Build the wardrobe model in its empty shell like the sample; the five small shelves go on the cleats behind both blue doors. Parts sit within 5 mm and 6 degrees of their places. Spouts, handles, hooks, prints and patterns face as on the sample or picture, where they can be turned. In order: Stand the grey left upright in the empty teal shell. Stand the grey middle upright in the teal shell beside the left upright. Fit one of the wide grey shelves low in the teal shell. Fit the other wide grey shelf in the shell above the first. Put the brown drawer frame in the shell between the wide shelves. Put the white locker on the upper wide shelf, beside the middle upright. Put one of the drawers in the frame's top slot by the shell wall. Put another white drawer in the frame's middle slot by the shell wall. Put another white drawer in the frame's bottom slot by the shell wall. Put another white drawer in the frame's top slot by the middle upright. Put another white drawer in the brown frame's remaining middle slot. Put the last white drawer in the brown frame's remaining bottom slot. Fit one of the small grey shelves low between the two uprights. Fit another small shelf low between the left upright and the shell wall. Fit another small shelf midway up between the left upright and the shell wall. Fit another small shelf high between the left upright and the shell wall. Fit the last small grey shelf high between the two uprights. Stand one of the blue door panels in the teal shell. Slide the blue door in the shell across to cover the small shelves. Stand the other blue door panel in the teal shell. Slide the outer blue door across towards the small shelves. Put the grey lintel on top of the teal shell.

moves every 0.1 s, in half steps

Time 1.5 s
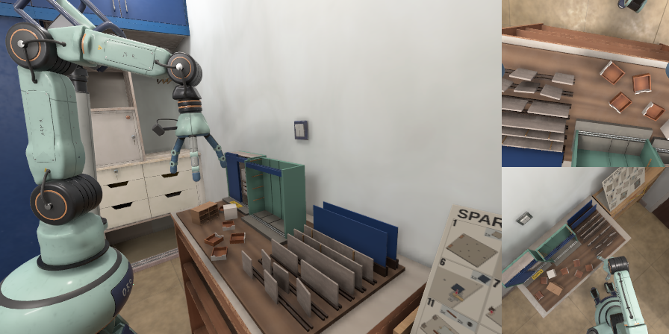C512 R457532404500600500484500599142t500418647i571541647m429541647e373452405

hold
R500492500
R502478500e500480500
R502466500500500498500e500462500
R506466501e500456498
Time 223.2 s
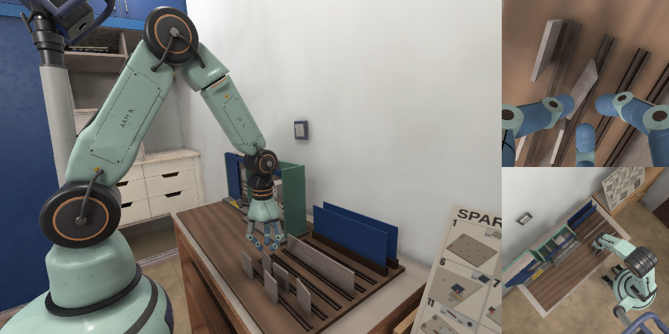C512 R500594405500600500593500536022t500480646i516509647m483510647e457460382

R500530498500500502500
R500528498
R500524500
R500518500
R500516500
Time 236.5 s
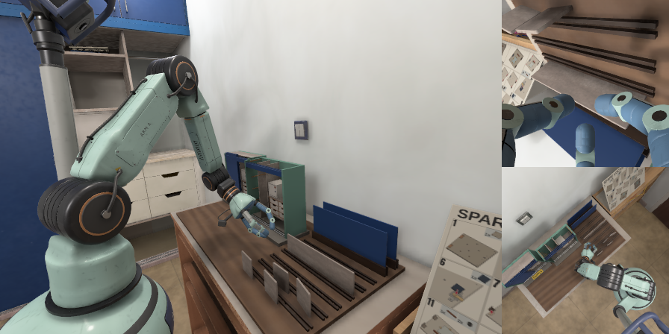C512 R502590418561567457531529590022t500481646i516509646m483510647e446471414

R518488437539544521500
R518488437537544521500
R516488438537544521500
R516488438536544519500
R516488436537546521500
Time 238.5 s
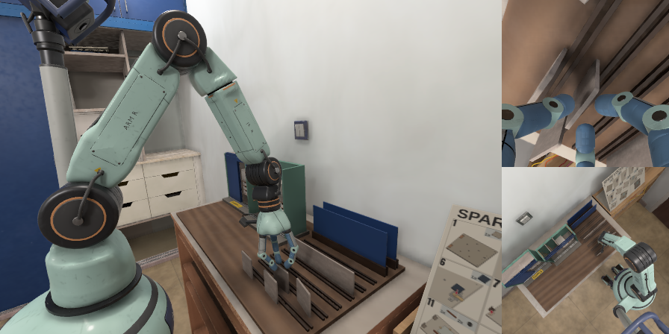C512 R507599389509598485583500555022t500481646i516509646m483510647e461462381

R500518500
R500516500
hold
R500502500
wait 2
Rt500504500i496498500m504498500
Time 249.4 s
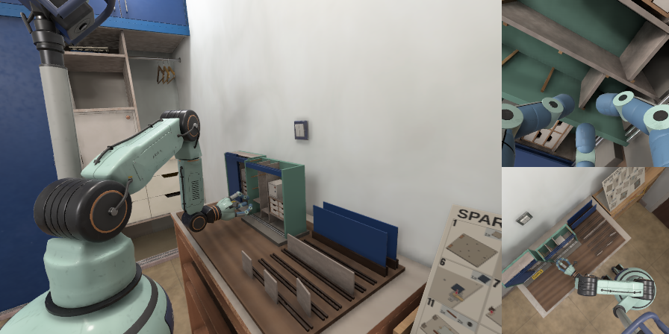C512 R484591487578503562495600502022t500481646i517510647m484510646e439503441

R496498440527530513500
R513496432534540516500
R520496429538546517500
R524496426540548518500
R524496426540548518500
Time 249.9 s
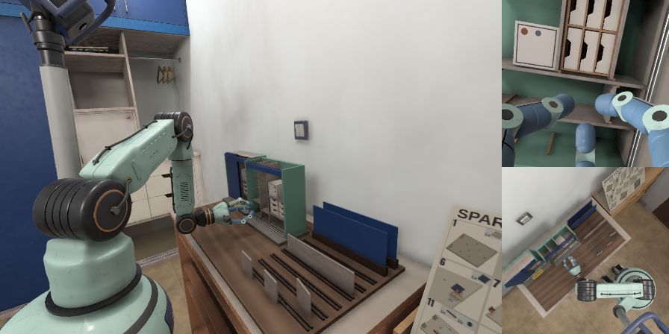C512 R489590468596501530488592537022t500481646i516509647m484510646e432504443

R526494425542548518500
R526494427540548518500
R528496425540548518500
R528494427540548518500
R528494427540548518500
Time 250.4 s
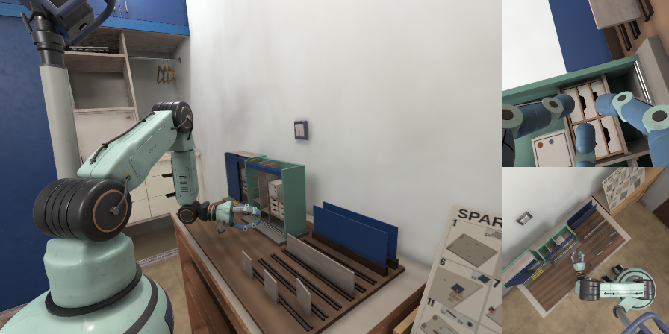C512 R496589446599514489498569572022t500481646i516509647m484510646e434496439

R528492427540548518500
R528492425541548520500
R528492425541546520500
R528494425540546518500
R528494425540548518500
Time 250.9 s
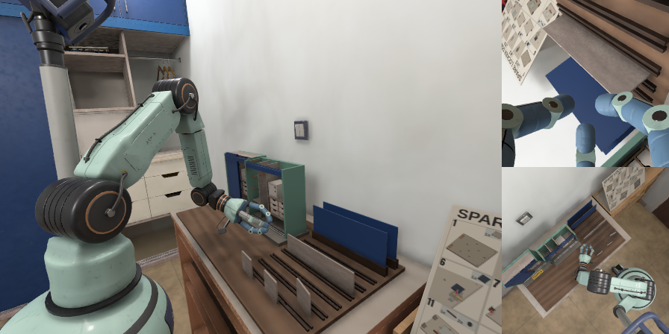C512 R502588425582540460524539589022t500481646i516509647m484510646e443482427

R528492425538546519500
R529492423541546520500
R529492423541546520500
R529492423538546519500
R529492423538546519500
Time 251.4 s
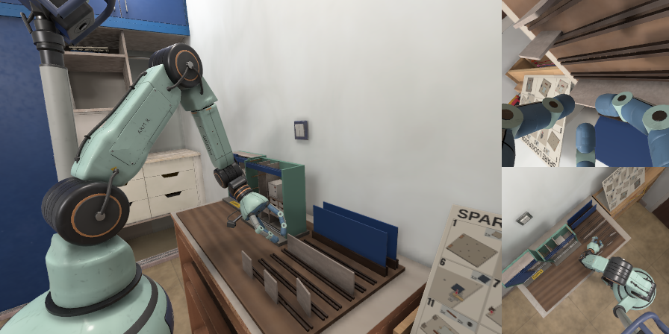C512 R509587403552570451558513581022t500481646i516509647m484510646e452468405

R529492423538546519500
R529492421540546518500
R529494421538544517500
R529494421538546519500
R527494423538544519500
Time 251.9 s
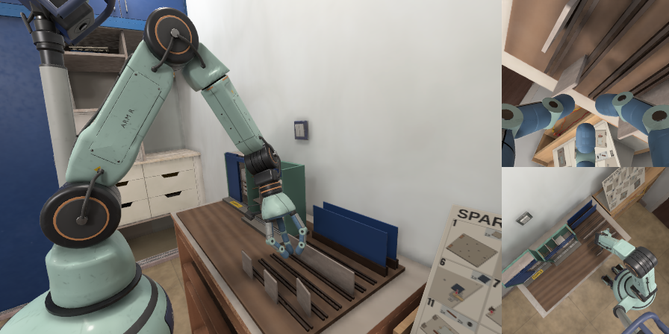C512 R516586383519592466586501551022t500481646i516509647m484510646e457460383

R526500427536542515500
R522510436531536514500
R514520458520524510500
R506526480509512504500
R501518496
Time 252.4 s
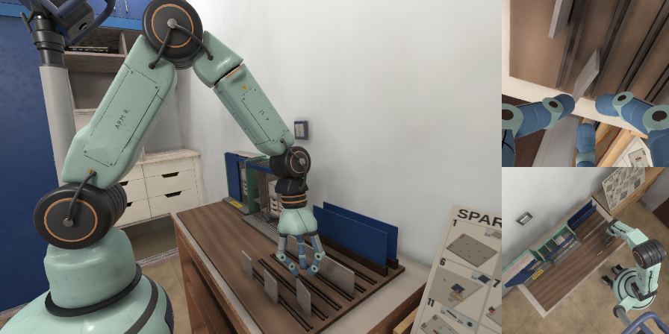C512 R519591371505598483596500530022t500481646i516509647m484510646e463461372

hold
hold
hold
R500514500
R500526498502500502500
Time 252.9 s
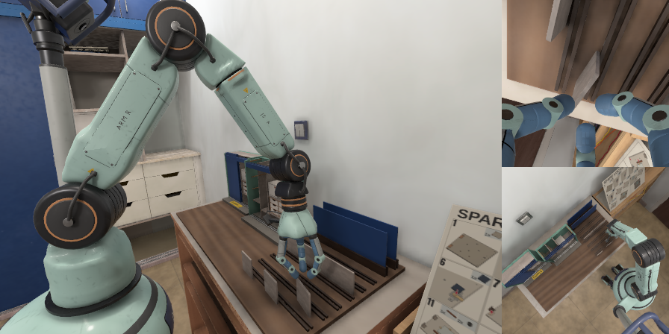C512 R519593372505598483595500530022t500481646i516509647m484510646e465462372

R500530498
R500530500500500500500
R498528500
R500524500
R500518500
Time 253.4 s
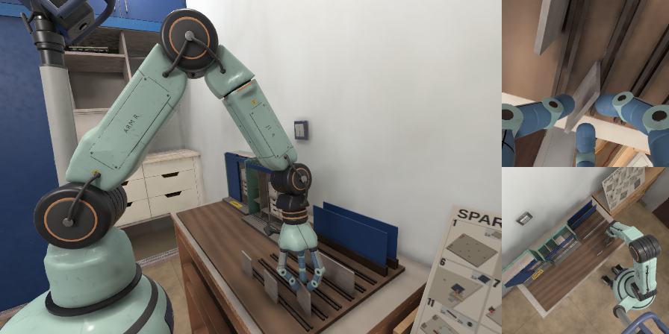C512 R519600371504599483595501530022t500481646i516509647m484510646e470466373

R500514500
R500510500
hold
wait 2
Rt500504500i496497500m503498500
R498498498
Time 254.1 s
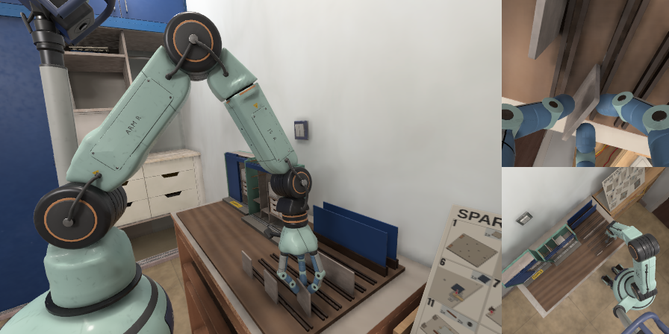C512 R519602371505599483595501530021t500481646i516509647m484510646e471467373

Ri495497500m503498501
R498500500t500504501i495498500m504498501
Rt500504501i495498500m504497500
Rt500504501i495497500m505497500
Rt500506500i495497500m505497500
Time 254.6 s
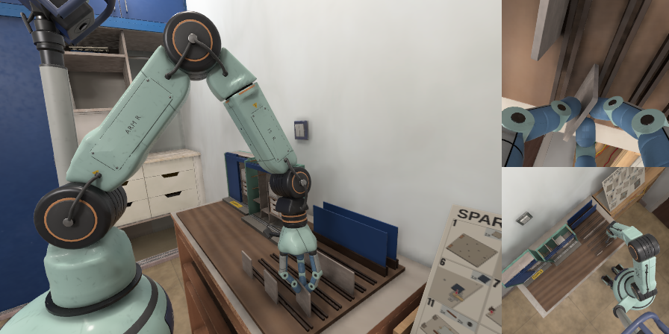C512 R519601371505599483595501530008t500487647i509506647m489506647e471467373

Rt500501499i499499499m505497499
R500498500m506496499
R500492500t500508496i492494495m507494495
R500482500t500518491i482488488m515490488
R500460498t500525486i473484479m525485478
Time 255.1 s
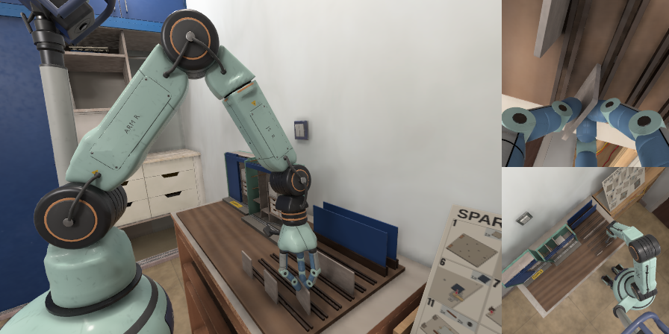C512 R519599371504599483595501530001t500489647i506505646m494505646e469465373

R500438500t500525484i473483477m526483476
R498420502i473483477m526484478
R496414509496496499500t500524485
R487432527484484493500
R477462547475472489500
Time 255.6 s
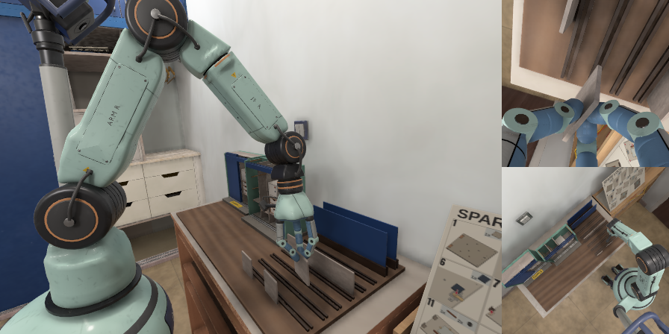C512 R517581373508598479594500535000t500490646i505505646m495505646e456456372

R468486564467462486500
R463498571462458485500
R464502573462458483500
R464502573462456483500
R464502575460454482500
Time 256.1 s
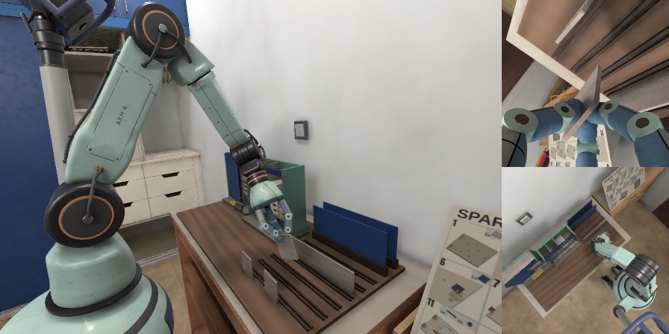C512 R509578391534583456574505567000t500490646i505505646m495505646e448457386

R464504573460456482500
R463504571462458483500
R461504571462456483500
R463504571462456483500
R463504569462456483500
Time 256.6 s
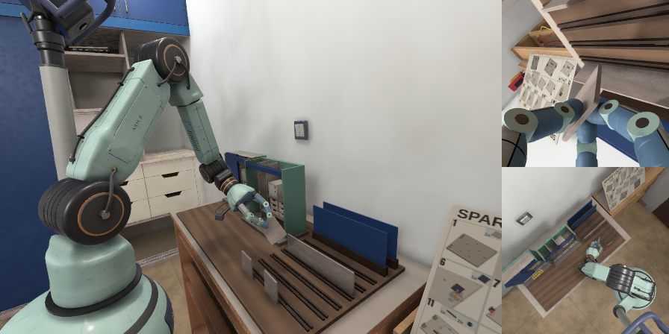C512 R500578410566556451544524587000t500490646i505505646m495505646e443465408

R464502566462456483500
R464502566462456481500
R465504568460456482500
R465504568460456484500
R464504566462456483500
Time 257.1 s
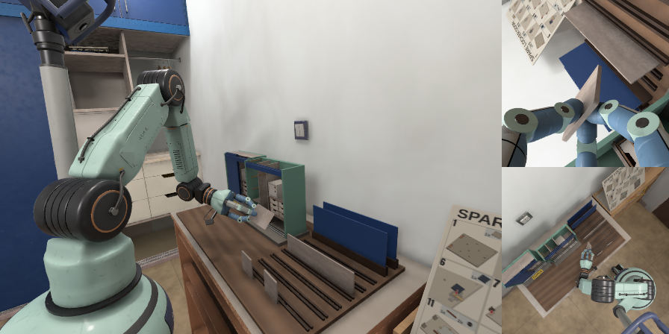C512 R492578430590528468514552584000t500490646i505505646m495505646e433477426

R464502566462456481500
R466502566462456481500
R465502568462454481500
R464502566462456483500
R466502566460456484500
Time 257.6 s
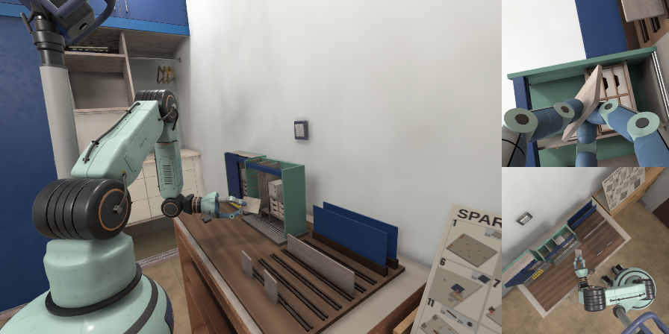C512 R482578449600506502494579561000t500490646i505505646m495505646e423488437

R468502566460456482500
R468502566462454481500
R468500566462454483500
R468500566462456483500
R470500565462456483500
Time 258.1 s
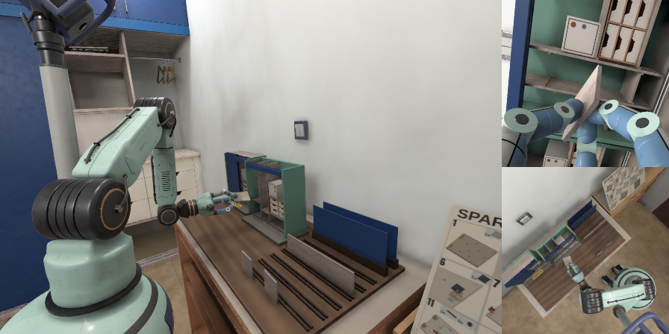C512 R473578469591499541490597524000t500490646i505505646m495505646e421492439

R476500564464458483500
R493500556471466487500
R513502546480476492500
R527504535489488496500
R531506524
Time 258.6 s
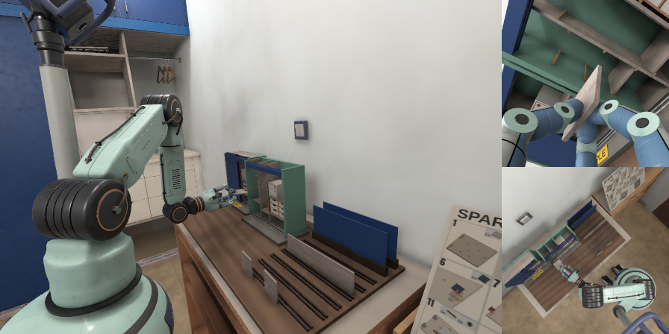C512 R473578483577502563498600499000t500490646i505505646m495505646e428491437

R521504512
hold
R502500498500498500500
hold
hold
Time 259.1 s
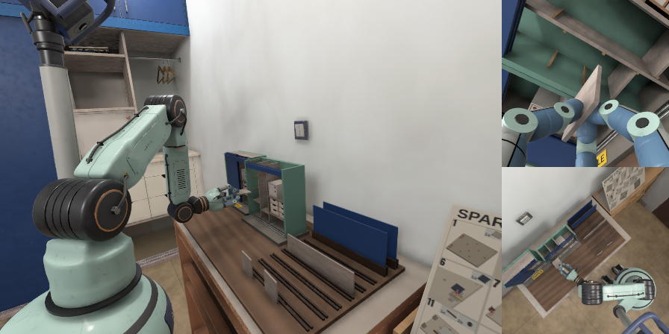C512 R475579485577502564498600499000t500490646i505505646m495505646e430491437

R509498502
R520498506500498500500
R527498511
R531500514498498500500
R532500518
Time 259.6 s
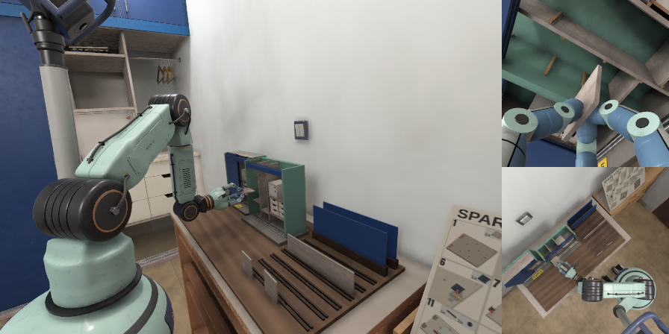C512 R480579487576503565497600499000t500490646i505505646m495505646e435491436

R533500520
R533500520
R535500520
R534500518
R532500518
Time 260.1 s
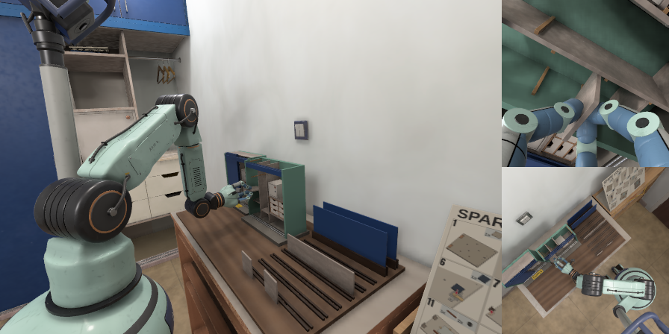C512 R490578492576503565497600498000t500490646i505505646m495505646e440492435

R523502514
R516502509
R509502504
hold
hold
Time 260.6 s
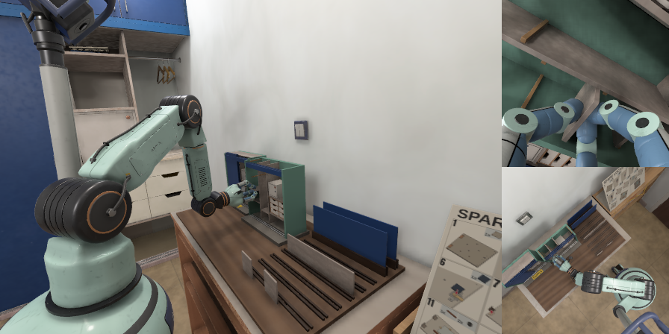C512 R494579494576503565497600498000t500490646i505505646m495505646e443493434

hold
Rt500513493i486491490m514491490
Rt500500499i499500500m501500500
Rt500498500i502501500m498501500
Rt500496500i503502500m497502500
Rt500493500i508504500m493504500
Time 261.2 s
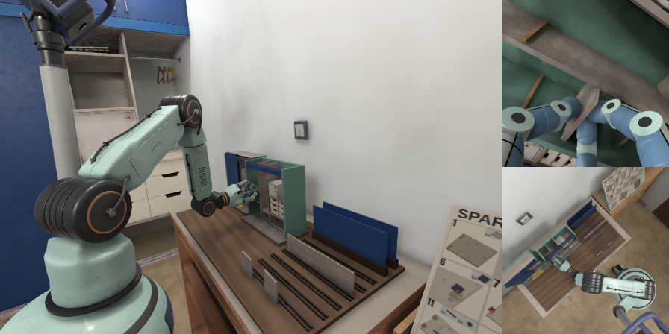C512 R493579494576503565497600498005t500487647i507506646m492506646e443493434

Rt500492499i508503500m493503500
Rt500496499m494502500
Rt500499500i504501500m496501500
R500502500t500501500
R500504500
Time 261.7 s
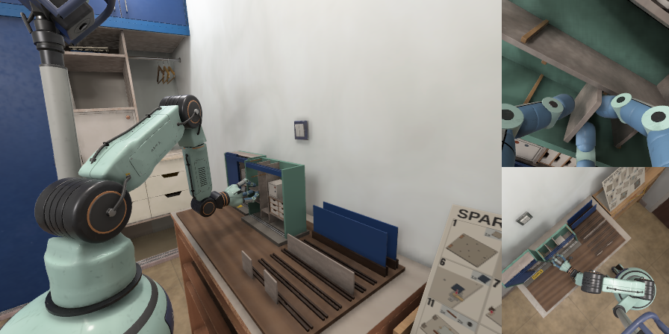C512 R493579494576503565497600498020t500481646i515509646m485509646e443493434

R500506500t500501500
R500506500
R500506500i501500500
hold
hold
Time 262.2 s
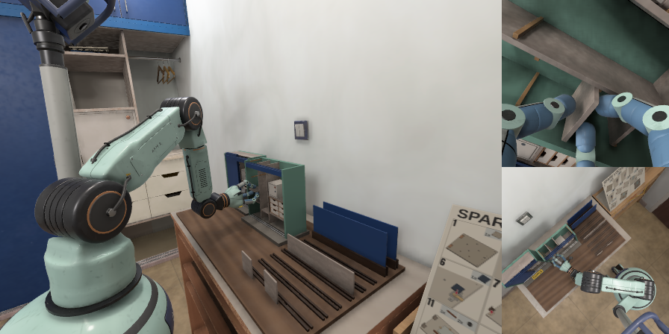C512 R493580495576503565497600498020t500482646i516510646m484509646e443494435

hold
R491500496
R484500491
R479498488
R479496488
